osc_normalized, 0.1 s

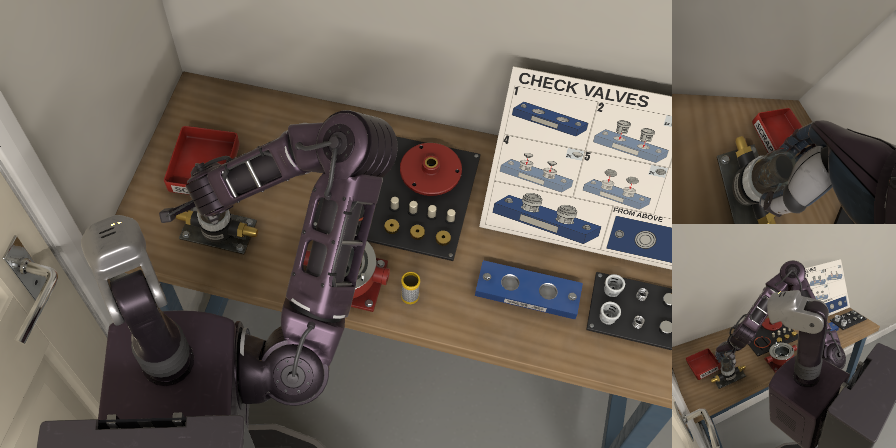R 423 -5 95, 0 0 -100, 97 25 0, 53, tips 12 6 104, 18 72 106, 3 72 106, -11 72 102, -23 74 92. Base. Camera -413 -265 1425, 51 3 -86, -2 -100 -4

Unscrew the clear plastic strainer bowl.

[0.008, 0.001, 0.003, 0.000, -0.009, -0.311, -0.32, 0.000, 0.000, 0.000, 0.000, 0.000, 0.000, 0.000, 0.000, 0.000, 0.000, 0.000, 0.000, 0.000, 0.000, 0.000, 0.000, 0.000, 0.000]
